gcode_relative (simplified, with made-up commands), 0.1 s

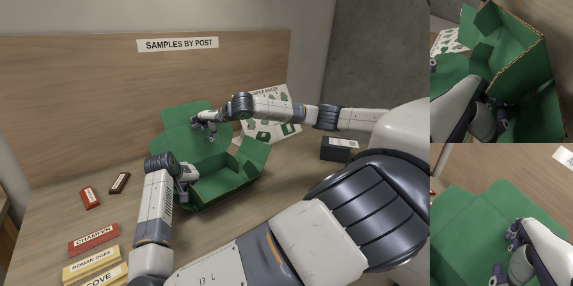R 677 130 182, 37 18 -91, 83 37 41, 30, tips 16 16 107, 16 78 107, 6 44 74, -10 40 66, -21 40 59. L 587 254 35, 49 6 -87, -13 99 0, 0, tips 17 -36 105, 20 -50 107, 6 -46 60, -10 -42 56, -22 -42 51. Base. Camera -16 465 508, 78 -45 -43, -52 -86 -5

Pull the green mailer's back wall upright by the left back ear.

T1 G91 G1 X-22.2 Y-7.5 Z-0.7 A0.6 B0.5 C-2.1 S30.9
